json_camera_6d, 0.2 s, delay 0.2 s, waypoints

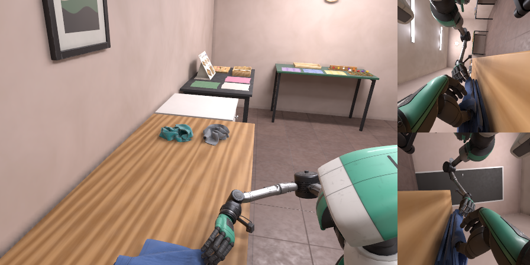R 27 374 870, -70 68 -23, 28 -4 -96, 31, tips 15 24 124, 21 70 126, 4 69 125, -12 70 121, -28 71 110. L -12 440 714, -46 22 86, -61 63 -49, 32, tips 14 -23 124, 20 -70 125, 4 -70 125, -12 -69 122, -28 -72 109. Base. Camera 1540, 3 -92 -39
{"right": {"position": [0.027, 0.374, 0.870], "rotation": [0.657, 0.737, 0.161, 0.279, -0.039, -0.959], "gripper": 0.031, "thumb": [0.015, 0.024, 0.124], "index": [0.021, 0.070, 0.126], "middle": [0.004, 0.069, 0.125], "ring": [-0.012, 0.070, 0.121], "little": [-0.028, 0.071, 0.110]}, "left": {"position": [-0.012, 0.440, 0.714], "rotation": [0.649, 0.745, 0.157, -0.606, 0.630, -0.485], "gripper": 0.032, "thumb": [0.014, -0.023, 0.124], "index": [0.020, -0.070, 0.125], "middle": [0.004, -0.070, 0.125], "ring": [-0.012, -0.069, 0.122], "little": [-0.028, -0.072, 0.109]}, "base": [0.000, 0.000, 0.000]}

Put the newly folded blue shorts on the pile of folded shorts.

{"right": {"position": [0.032, 0.370, 0.879], "rotation": [0.658, 0.736, 0.162, 0.272, -0.031, -0.962], "gripper": 0.030, "thumb": [0.015, 0.024, 0.124], "index": [0.021, 0.070, 0.126], "middle": [0.004, 0.070, 0.125], "ring": [-0.012, 0.070, 0.121], "little": [-0.028, 0.071, 0.110]}, "left": {"position": [-0.012, 0.444, 0.704], "rotation": [0.650, 0.743, 0.156, -0.605, 0.631, -0.485], "gripper": 0.036, "thumb": [0.018, -0.019, 0.124], "index": [0.021, -0.069, 0.125], "middle": [0.004, -0.069, 0.125], "ring": [-0.012, -0.070, 0.122], "little": [-0.028, -0.072, 0.109]}, "base": [0.000, 0.000, 0.000]}
